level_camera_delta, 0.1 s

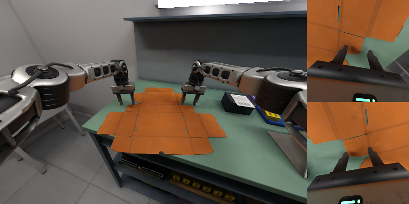R 202 341 484, -7 100 1, -100 -7 2, 60. L -152 343 490, 6 100 -1, -100 6 2, 60. Base. Head 0 34. Camera 1239, 0 57 82, 100 0 0

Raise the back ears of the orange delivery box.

R512517502500500500500 L512516505500501500500 E500499
